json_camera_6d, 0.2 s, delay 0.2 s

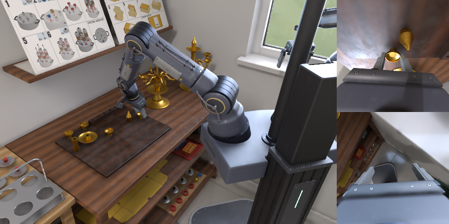R 578 -222 1285, -5 67 74, 100 -2 8, 110. L -139 8 1379, 22 66 72, -71 -40 59, 41. Base. Camera 799, 3 -84 -54
{"right": {"position": [0.578, -0.222, 1.285], "rotation": [-0.072, -0.742, 0.667, 0.996, -0.023, 0.083], "gripper": 0.110}, "left": {"position": [-0.139, 0.008, 1.379], "rotation": [-0.675, 0.632, -0.381, -0.705, -0.401, 0.585], "gripper": 0.041}, "base": [0.000, 0.000, 0.000]}

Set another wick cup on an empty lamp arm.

{"right": {"position": [0.578, -0.222, 1.285], "rotation": [-0.072, -0.742, 0.667, 0.996, -0.022, 0.083], "gripper": 0.110}, "left": {"position": [-0.106, -0.032, 1.341], "rotation": [-0.675, 0.632, -0.380, -0.705, -0.401, 0.585], "gripper": 0.031}, "base": [0.000, 0.000, 0.000]}
